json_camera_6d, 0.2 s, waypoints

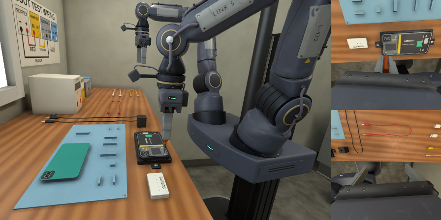R -123 -250 908, -7 96 27, -32 -28 90, 110. L 2 60 468, -7 96 28, -8 -28 96, 13. Camera 1085, 7 -96 -27
{"right": {"position": [-0.123, -0.250, 0.908], "rotation": [-0.944, 0.023, -0.328, -0.322, -0.280, 0.904], "gripper": 0.110}, "left": {"position": [0.002, 0.060, 0.468], "rotation": [-0.994, -0.048, -0.100, -0.082, -0.283, 0.955], "gripper": 0.013}}

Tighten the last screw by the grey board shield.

{"right": {"position": [-0.123, -0.250, 0.908], "rotation": [-0.944, 0.022, -0.329, -0.322, -0.281, 0.904], "gripper": 0.110}, "left": {"position": [0.003, 0.057, 0.467], "rotation": [-0.977, -0.011, -0.215, -0.203, -0.284, 0.937], "gripper": 0.000}}
